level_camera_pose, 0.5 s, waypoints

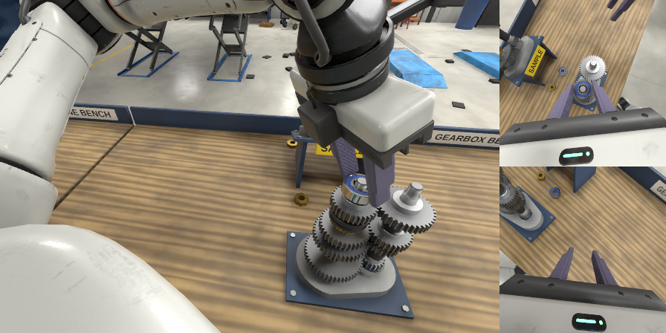R 470 312 203, -20 89 41, 90 0 43, 46. L 151 223 233, 42 89 17, 38 0 -93, 46. Base. Head 40 40. Camera 457, 0 64 76, 100 0 0
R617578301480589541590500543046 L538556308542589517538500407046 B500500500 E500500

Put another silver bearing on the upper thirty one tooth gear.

L538557308542589517538500407061
